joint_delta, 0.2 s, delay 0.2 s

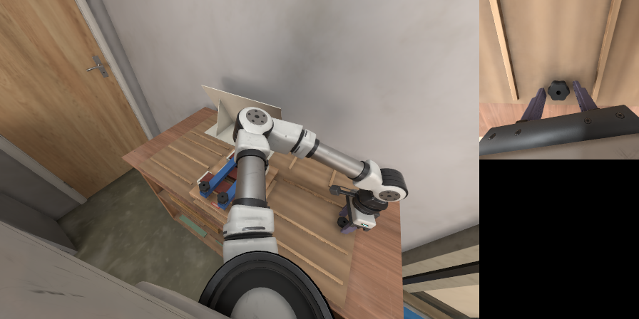R joints -23 102 100 120 84 76 -5, 580 -248 36, 0 0 -100, 100 -1 0, 53. Torso joints 617. Base. Camera 246 26 589, 66 22 -72, 32 -95 0

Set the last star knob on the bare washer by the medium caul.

R502501503502506499495475 B500500500
